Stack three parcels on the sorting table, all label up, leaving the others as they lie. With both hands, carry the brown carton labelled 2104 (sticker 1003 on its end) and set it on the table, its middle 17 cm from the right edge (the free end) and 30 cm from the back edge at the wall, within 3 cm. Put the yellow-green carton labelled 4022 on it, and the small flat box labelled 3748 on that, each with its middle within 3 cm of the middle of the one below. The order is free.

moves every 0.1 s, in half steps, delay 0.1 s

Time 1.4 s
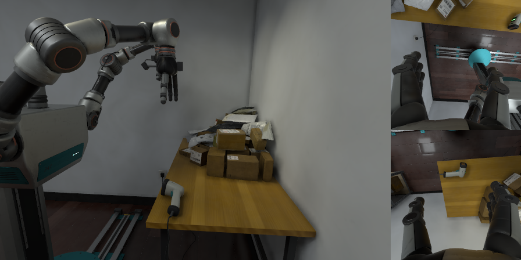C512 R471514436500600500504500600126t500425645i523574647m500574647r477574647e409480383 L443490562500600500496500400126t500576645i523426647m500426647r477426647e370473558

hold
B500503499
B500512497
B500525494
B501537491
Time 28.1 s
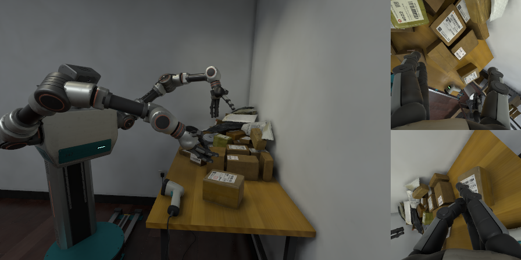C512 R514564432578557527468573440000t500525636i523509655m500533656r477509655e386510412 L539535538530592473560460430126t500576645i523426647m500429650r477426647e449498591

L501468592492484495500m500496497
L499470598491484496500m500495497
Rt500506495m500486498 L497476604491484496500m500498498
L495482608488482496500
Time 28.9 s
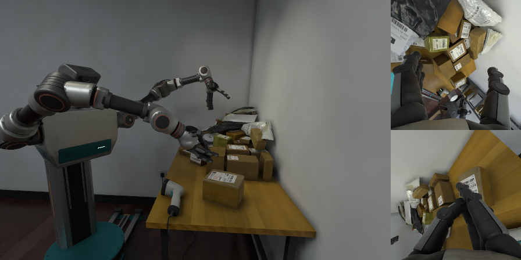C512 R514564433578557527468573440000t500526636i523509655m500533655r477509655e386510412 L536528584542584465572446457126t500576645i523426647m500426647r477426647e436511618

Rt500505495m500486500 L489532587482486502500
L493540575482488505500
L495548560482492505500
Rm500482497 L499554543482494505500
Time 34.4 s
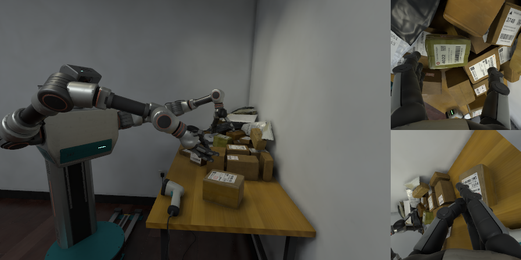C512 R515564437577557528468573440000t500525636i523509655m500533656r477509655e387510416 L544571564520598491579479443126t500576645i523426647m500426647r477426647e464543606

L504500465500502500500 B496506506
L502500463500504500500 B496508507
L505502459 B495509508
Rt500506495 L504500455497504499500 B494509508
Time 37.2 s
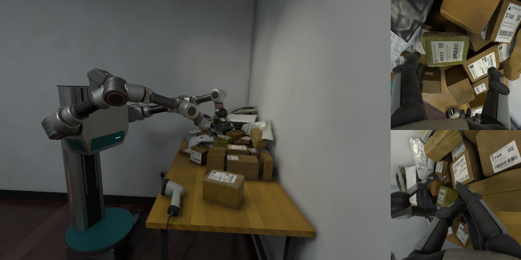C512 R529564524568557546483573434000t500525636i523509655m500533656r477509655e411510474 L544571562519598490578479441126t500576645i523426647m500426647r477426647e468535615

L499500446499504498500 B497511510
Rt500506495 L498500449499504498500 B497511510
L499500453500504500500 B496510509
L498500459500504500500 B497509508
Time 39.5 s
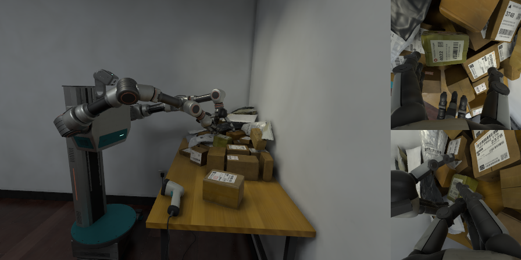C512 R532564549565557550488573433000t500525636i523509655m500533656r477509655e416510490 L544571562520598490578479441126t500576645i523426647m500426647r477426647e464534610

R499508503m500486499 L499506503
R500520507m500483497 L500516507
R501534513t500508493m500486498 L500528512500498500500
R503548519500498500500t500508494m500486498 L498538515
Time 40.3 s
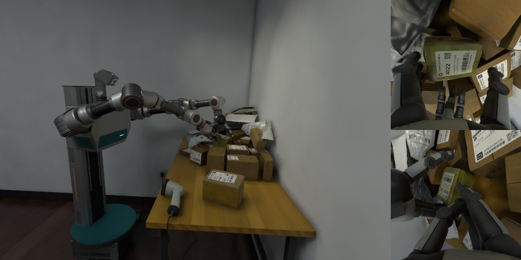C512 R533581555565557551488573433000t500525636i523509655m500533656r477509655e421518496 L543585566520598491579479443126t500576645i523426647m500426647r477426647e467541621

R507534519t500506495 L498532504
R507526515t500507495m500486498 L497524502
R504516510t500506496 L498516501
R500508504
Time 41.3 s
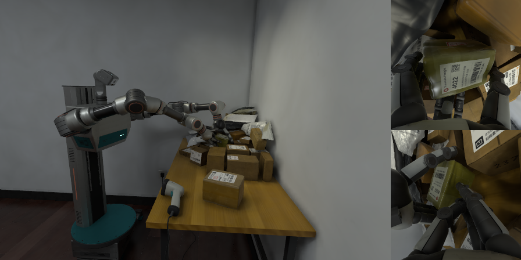C512 R534587559565557551488573433000t500525636i523509655m500533656r477509655e422523500 L543591566520598491579478443126t500578644i523432647m500432647r477433647e467544623

Rm500485499 Li500504500m500504500r500505500
Li500504500m500501500
Rt500506495m500485498 Lt500493503i500501500r500501500
Rm500483497 Lt500490504i500501501m500502501r500501501
R505500504m500486498
R510500512t500507494m500487499 Lt500492503i500503501m500503501r500503501
R505494511 L494498499500500500500r500504501
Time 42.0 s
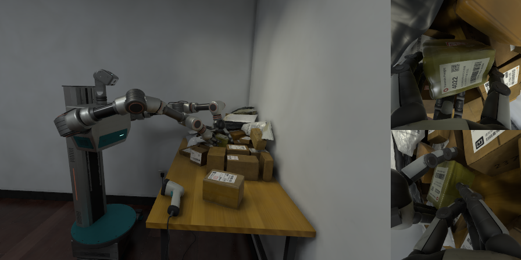C512 R535587559565557551488573433000t500525636i523509655m500532656r477509655e423524500 L543591566520598491579478443126t500576644i523432647m500432647r477433647e467544623

R491486501t500507494 L485490495i500504501m500504501
R480476491 L477478486
R472464482 L472466478r500504501
R472454471497500499500 L471454469497500499500t500495502r500502500
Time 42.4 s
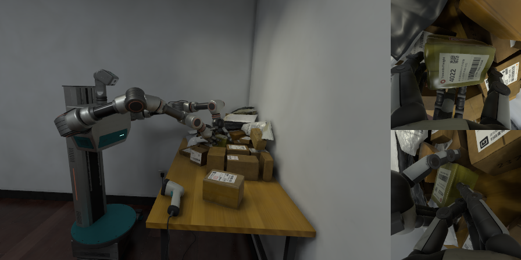C512 R532583559565557551488573433000t500525636i523510656m500533656r477510655e420517499 L540587565520597491579478443119t500572646i523435648m500435647r477436647e467542625

R477442460496498498500 L476440458496500498500t500495501i500501500m500502500
R483434459496498498500t500507495 L484432456495500496500t500495501i500502500m500502500r500501500
R491444468496500498500 L491444468496500498500t500500498i500502499m500502499r500502499
R499472487m500486498 L499474487497500499500t500500497i500502499m500502499r500503499
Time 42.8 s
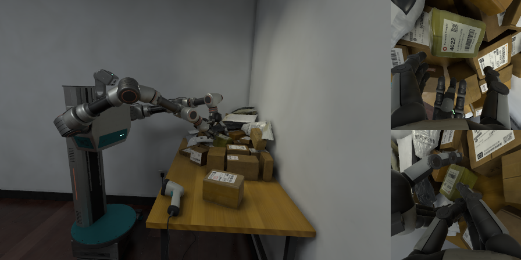C512 R527570550566557549490572431000t500525636i523509656m500533656r477510655e414506492 L535574556523597488579475444111t500567647i523437648m500438648r477438647e466535620

R502494499497500499500 L503496501t500499497i500502499m500503499r500503499
Lt500496499i500504500m500504500r500504500
Rm500486499 Lt500495500i500504500m500505500r500505500
Rt500506494 Lt500495500i500505500m500505500r500505500
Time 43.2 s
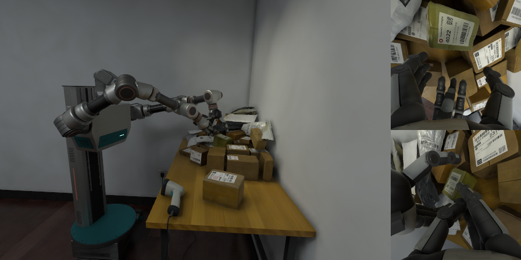C512 R528568550566557548490571430000t500526636i523509656m500533656r477510655e414506492 L535572555522597487579474444106t500565645i523440647m500442647r477442647e465535620

Rm500486500 Lt500495500i500504500m500505500r500505500
Lt500496500i500505500m500505500r500505500
Rm500485499 Lt500496500i500505500m500505500r500505500
Lt500496500i500505500m500505500r500505500
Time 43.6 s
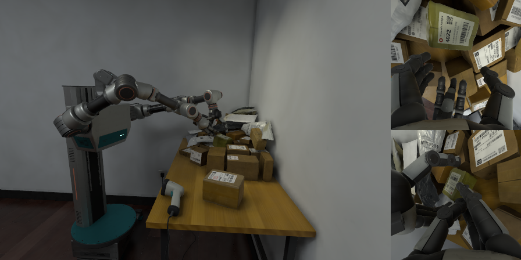C512 R527568550566557548490571430000t500525636i523509656m500534656r477510655e414506492 L535572555523597487579474444094t500559645i523446647m500448647r477448646e466535620

Rm500482497 Lt500496500i500505500m500505500r500505500
Rt500506495m500485498 Lt500495500i500505500m500505500r500505500
Rm500486498 Lt500495500i500505500m500505500r500505500
Rm500486499 Lt500495500i500505500m500505500r500505500
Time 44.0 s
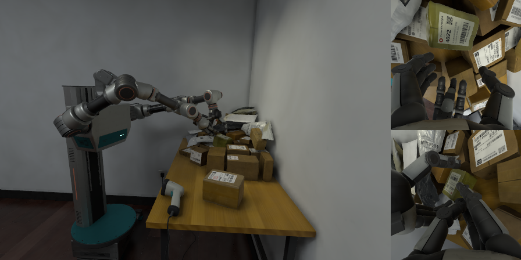C512 R527568550566557548490571430000t500525636i523509656m500532656r477510655e414506492 L535572555523597487579474444084t500555645i523452647m500453647r477454646e466535620

Rt500506494 Lt500495500i500505500m500505500r500505500
Lt500495500i500505500m500505500r500505500
Rm500486499 Lt500495500i500505500m500505500r500505500
Lt500495500i500505500m500505500r500505500
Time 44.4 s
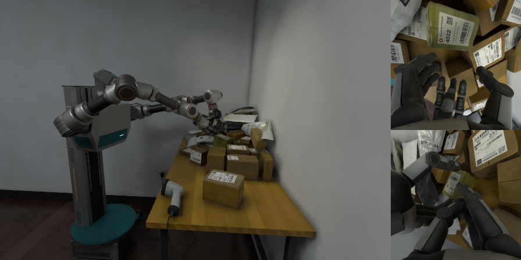C512 R527568550566557548490571430000t500525636i523509656m500533656r477510655e414506492 L535572555523597487579474444074t500550645i523457647m500459647r477460646e466535620

Lt500495500i500505500m500505500r500501500
Lt500495500i500505500m500505500r500499500
Rt500506496 Lt500496500i500505500m500505500r500499500
Rr500499500 Lt500495500i500505500m500505500
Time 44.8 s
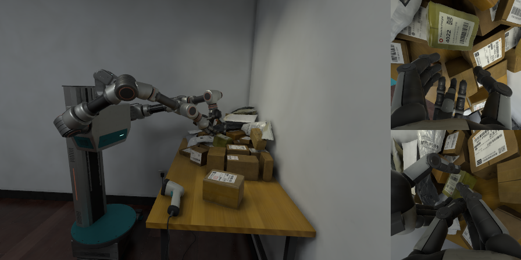C512 R527568550566557548490571430000t500525636i523509656m500533656r477510655e414506492 L535572555523597487579474444063t500545645i523463647m500465647r477460647e466535620

Rt500507495m500486498 Lt500495500i500505500m500505500
Lt500495500i500505500m500505500
Rt500506495 Lt500495500i500505500m500505500
Rt500506495m500486499 Lt500495500i500505500m500505500
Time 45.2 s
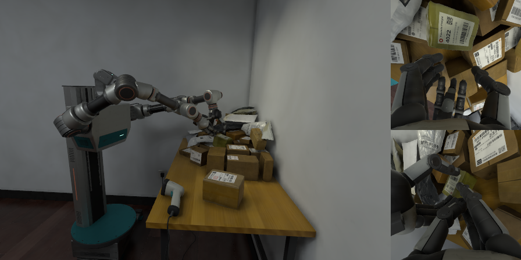C512 R527568550566557548490571430000t500526636i523509656m500533655r477509655e414506492 L535572555523597487579474444052t500540645i523468647m500470647r477460647e466535620

Rt500506494 Lt500495500i500505500m500505500
Rm500486500 Lt500495500i500505500m500505500
Lt500495500i500505500m500505500
Lt500495500i500505500m500505500
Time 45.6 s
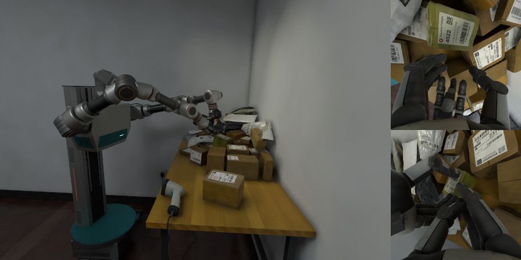C512 R527568550566557548490571430000t500526636i523509656m500534656r477509655e414506492 L535572555523597487579474444041t500535645i523474647m500476647r477460647e466535620

Rm500484499 Lt500494500i500505500m500505500
Rm500485499 Lt500494500i500505500m500505500
Rm500485498 Lt500494500i500505500m500505500
Rt500507495m500482497 Lt500494500i500505500m500505500
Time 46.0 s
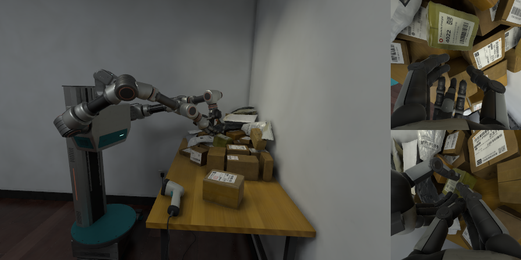C512 R527568550566557548490571430000t500525636i523509656m500533656r477509655e414506492 L535572555523597487579474444029t500529645i523480647m500482647r477460647e466535620

Rm500486498 Lt500494500i500505500m500505500
Rt500506495 Lt500494500i500505500m500505500
Rt500506494 Lt500494500i500505500m500505500
Rt500506494m500486499 Lt500494500i500505500m500505500
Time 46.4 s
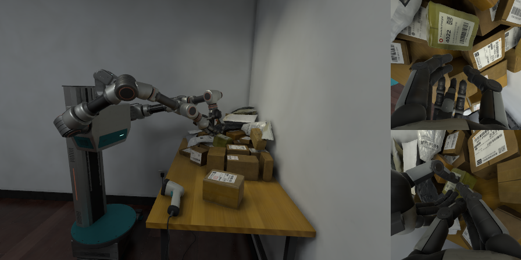C512 R527568550566557548490571430000t500526636i523509656m500533656r477509655e414506492 L535572555523597487579474444017t500522645i523486647m500487647r477460647e466535620

Lt500494500i500505500m500505500
Lt500494500i500506500m500506500
Lt500494500i500506500m500505500
Rt500506495 Lt500494500i500505500
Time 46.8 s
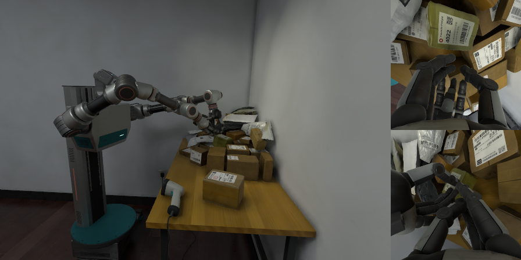C512 R527568550566557548490571430000t500526635i523509656m500533656r477509655e414506492 L535572555523597487579474444005t500516645i523492647m500493647r477460647e466535620

Lt500494500
Lt500494500
Rt500505496 Lt500494500
Lt500494497i500504498m500504498r500503500
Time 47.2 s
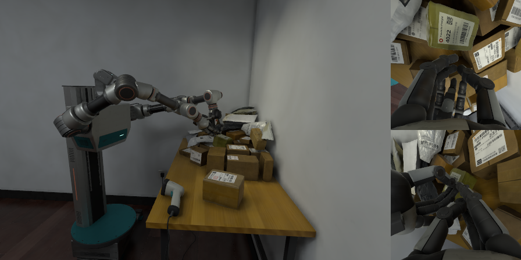C512 R527568550566557548490571430000t500526636i523509656m500533656r477509655e414506492 L535572555523597487579474444000t500510646i523496647m500495647r477460647e466535620

Rm500486498 Lt500499499i500501500m500502499r500501500
Rm500486499 Lt500507499i500490500m500497498r500528500
Lt500509500i500483501m500491500r500523500
Rt500505495 Lt500514500i500480500m500486500r500518499
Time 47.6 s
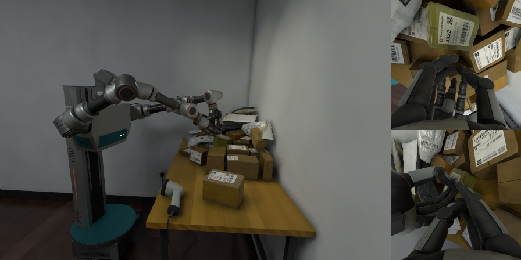C512 R528568549567557548490571430000t500525636i523509656m500533656r477511656e414506492 L535572555522597487579474444004t500513645i523489647m500492646r477468649e466535621

Lt500517500i500487500m500483500r500511497
Lt500521500i500485500m500480500r500506497
Lt500518500i500481500m500477500r500499497
Rr500496499 Lt500520500i500483501m500481501r500497499
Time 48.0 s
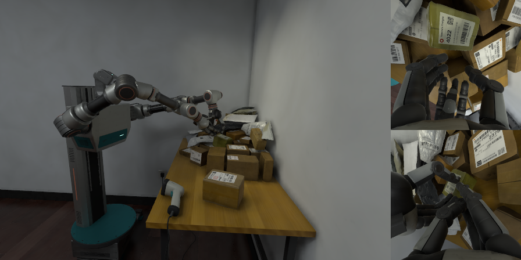C512 R528568549567557548491570430000t500525636i523509656m500533656r477510656e414506492 L535572555522597487578474444046t500533645i523470647m500469647r477466648e466535621

Lt500522500i500477500m500481501r500486499
Rt500506496 Lt500524499i500479499m500479499r500483500
Lt500523499i500482499m500478499r500475500
Rt500507495r500501500 Lt500520499i500481499m500483499r500478499
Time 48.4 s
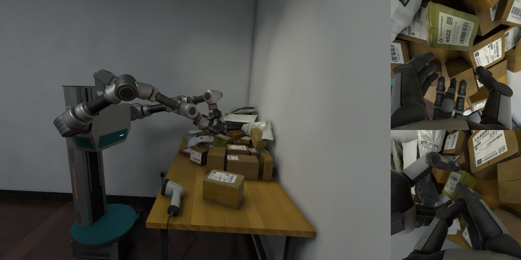C512 R527568550566557548490571430000t500525636i523509656m500533656r477508655e414506492 L535572555523597487579474444096t500557645i523445647m500444647r477448648e466535620

Rt500507494 Lt500518500i500485501m500482500r500478499
Lm500488500
Lt500505500i500496500
Lt500503500i500496500r500499500
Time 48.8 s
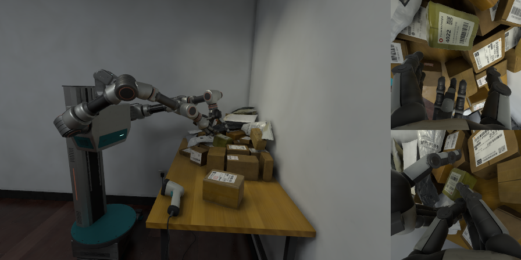C512 R527568550566557548490571430000t500525636i523509656m500533656r477509655e414506492 L535572555523597487579474444126t500574646i523430647m500426647r477425647e466535620

Rt500506495 Lt500502499i500496499
Rm500486498 Lt500499499i500499499m500502499r500502500
R503508505501504502500 L508502505506502501500t500496502i500503501m500502501r500502501
R506516510504508502500 L514506510511504502500t500499500i500501500m500501500r500501500
R510528515505512504500m500486499 L522512517517504504500
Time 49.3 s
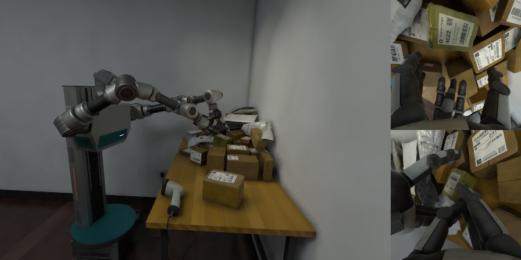C512 R528569550567557548488571431000t500526636i523509656m500533655r477509655e414506495 L536572556522597489578476442126t500573646i523428647m500428647r477427647e465535617

R511540521505514504500t500506494 L527518523521506503500
R512548523504510502500m500486500 L525534529519504504500
R511550524503506501500 L523550533516502506500
R510546522 L517552527512502507500
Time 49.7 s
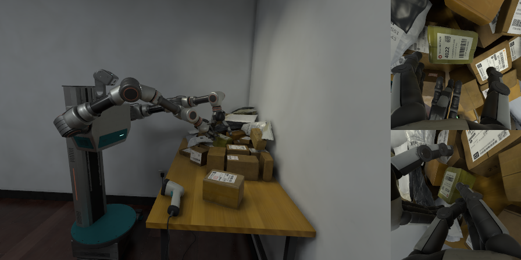C512 R530578555569557544481573434000t500525636i523509656m500533656r477509655e417511505 L541579562518598502577488437126t500573645i523428647m500428647r477428647e465537607

R509538518m500485499 L509546518506500506500
R507526515t500507494 L503536512
R504520510m500485498 L501526509503500501500
R502510506t500506495m500482497 L502514506
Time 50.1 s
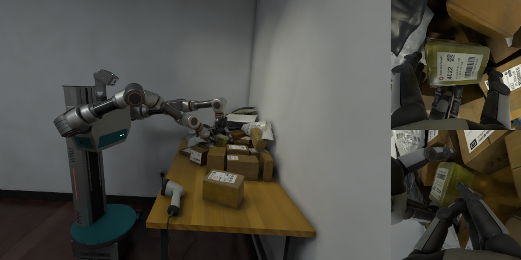C512 R532586559569557544481573435000t500525636i523509656m500533656r477509655e419516510 L543588566514599506577493436126t500574645i523428647m500428647r477428647e465541606

Rm500486498
Rt500507495
Rt500507494 Li500502500m500502500r500502500
Rm500486499 Li500504500m500504500r500504500
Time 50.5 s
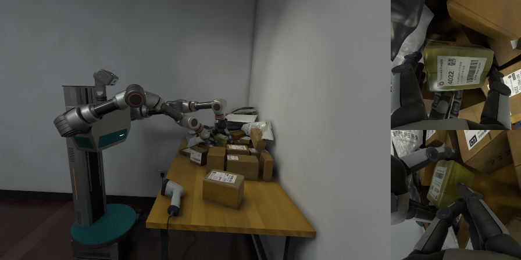C512 R532587559569557544481573435000t500525636i523509656m500533656r477509655e419516510 L543589566514599507577493436126t500575645i523428647m500428647r477428647e465541606

Rt500506494 Li500504500r500504500
Lt500499500i500504499m500503499r500504499
Li500504499m500503499r500504499
Rt500506495m500486499 Li500504500m500504500r500504500
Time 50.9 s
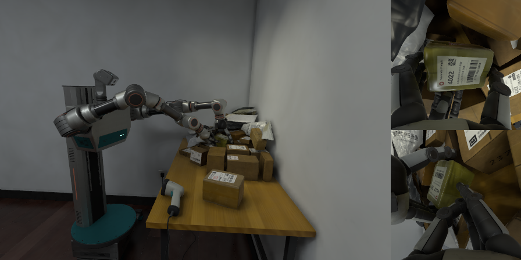C512 R532587559569557544481573435000t500525636i523509656m500533656r477509655e419516510 L543589566514599507577493436124t500575644i523434647m500433647r477434647e465541606

Li500505500m500505500r500505500
Li500505500m500505500r500505500
Rt500507495 Li500505500m500504500r500501500
Rt500505496m500486498 Li500505500m500499500
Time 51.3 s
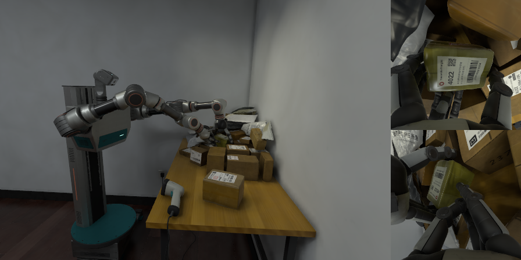C512 R532587559569557544481573435000t500525636i523509656m500533656r477509655e419516510 L543589566514599507577494436120t500576644i523439646m500438647r477437646e465541606

Rt500506495 Lt500492503i500502501m500502501r500504501
Lt500484505i500505501m500507501r500509502
Rm500486499 Lt500476506i500510502m500511502r500513502
Rt500506494 Lt500476506i500513502m500512502r500514502
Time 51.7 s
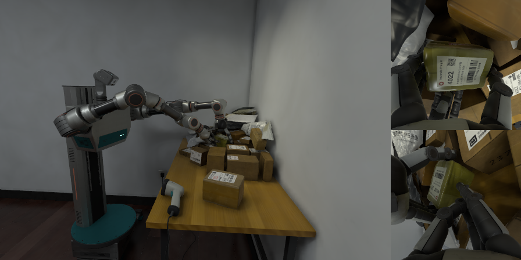C512 R532587559569557544481573435000t500526636i523509656m500533655r477509655e419516510 L543589566514599507577493436116t500572645i523440647m500438647r477437647e465541606

Rm500486500 Lt500478505m500513502r500515502
hold
Li500513501
Rm500485499 Li500514501
Rt500506495
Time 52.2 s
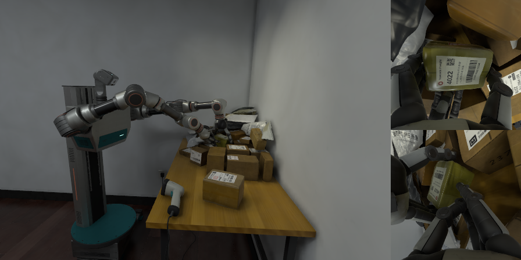C512 R532587559569557544481573435000t500525636i523509656m500533656r477509655e419516510 L543589566514599507577493436115t500570645i523440647m500438647r477437647e465541606

Rm500485498
Rt500507494m500482497
Rm500486498
Rt500506495m500487499
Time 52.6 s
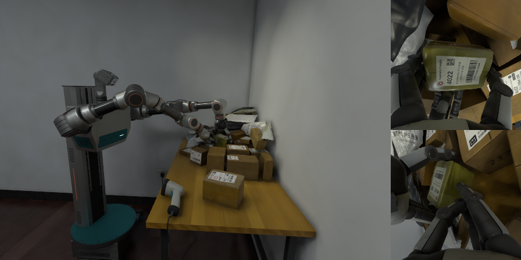C512 R532587559569557544481573435000t500525636i523509656m500532656r477509655e419516510 L543589566514599507577493436115t500570645i523440647m500438647r477437647e465541606

hold
R504502502506496494500
R510504505512492490500t500506495
R510504505511492491500t500507494
R508500502506494494500
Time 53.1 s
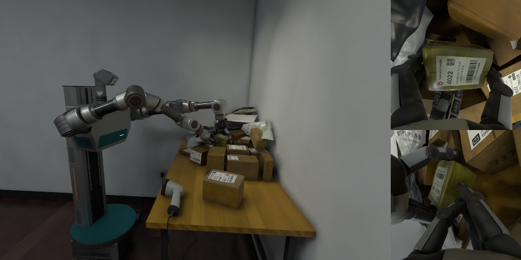C512 R534587560570551549487578438000t500525636i523509656m500533656r477509655e421520505 L543589566514599507577493436115t500570645i523440647m500438647r477437647e465541606

hold
R501500502502500499500t500507495
Rr500499500
Rm500486498 Lt500481505
